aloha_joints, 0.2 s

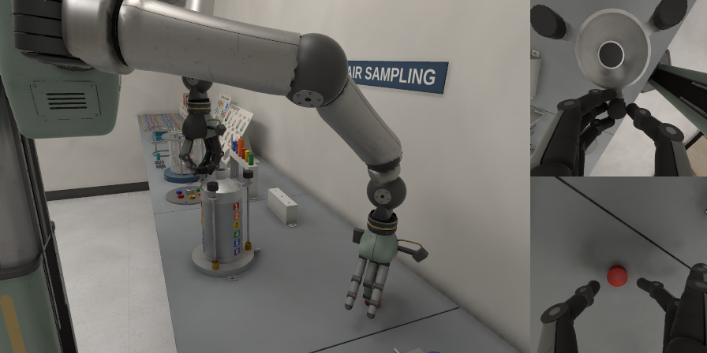R joints 83 26 -126 59 -53 12 -86, 622 -294 45, 1 -1 -100, -81 -59 0, 53, tips 0 -37 145, 23 100 132, 0 34 146, -23 99 132. L joints 123 10 -123 139 -49 4 -129, 309 61 251, -1 0 -100, -93 -36 1, 26, tips 0 20 145, 23 -12 144, 0 -23 148, -23 -12 144. Torso joints 856. Base. Camera 152 -817 527, 34 88 -32, 93 -36 2
[2.152, 0.168, -2.155, 2.419, -0.847, 0.072, -2.244, 0.21, 0.000, 0.020, 0.145, 0.023, -0.012, 0.144, 0.000, -0.023, 0.148, -0.023, -0.012, 0.144, 1.452, 0.460, -2.194, 1.034, -0.917, 0.218, -1.509, 0.42, 0.000, -0.037, 0.145, 0.023, 0.100, 0.132, 0.000, 0.034, 0.146, -0.023, 0.099, 0.132, 0.856, 0.000, 0.000, 0.000]

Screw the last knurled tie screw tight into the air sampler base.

[2.136, 0.183, -2.139, 2.420, -0.869, 0.071, -1.765, 0.31, 0.000, 0.027, 0.145, 0.023, -0.022, 0.146, 0.000, -0.028, 0.147, -0.023, -0.023, 0.146, 1.453, 0.461, -2.194, 1.037, -0.917, 0.216, -1.508, 0.42, 0.000, -0.036, 0.145, 0.023, 0.103, 0.129, 0.000, 0.035, 0.147, -0.023, 0.103, 0.128, 0.855, 0.000, 0.000, 0.000]
